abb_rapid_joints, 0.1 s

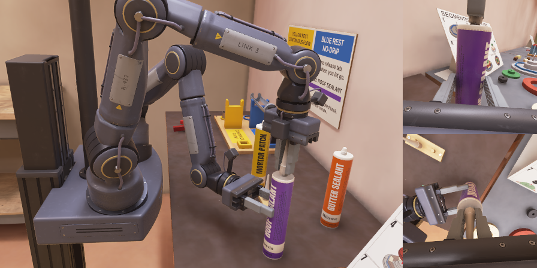R joints -19 16 -26 90 -13 73 143, 451 -299 239, 0 0 -100, 56 -83 0, 18. L joints -56 74 -9 100 4 -69 -5, 445 -292 129, 65 -76 0, -76 -65 -1, 48. Torso joints 539. Base. Camera 189 -927 559, 11 93 -36, 99 -10 4
T_ROB_R: MoveAbsJ [-18.8,16.3,-26.4,90.5,-13.3,72.7,143.4], vmax, fine, tool0;
T_ROB_R: g_MoveTo 17.7;
T_ROB_L: MoveAbsJ [-56.0,74.0,-9.1,100.5,3.6,-68.5,-5.2], vmax, fine, tool0;
T_ROB_L: g_MoveTo 48.4;
Set_torso [538.8];
Set_base [0.0,0.0,0.0];

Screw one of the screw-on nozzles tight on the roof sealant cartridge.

T_ROB_R: MoveAbsJ [-18.6,16.4,-26.3,90.5,-13.2,72.6,142.9], vmax, fine, tool0;
T_ROB_R: g_MoveTo 32.7;
T_ROB_L: MoveAbsJ [-56.0,73.9,-9.1,100.5,3.6,-68.4,-5.2], vmax, fine, tool0;
T_ROB_L: g_MoveTo 40.5;
Set_base [-0.1,0.0,0.0];
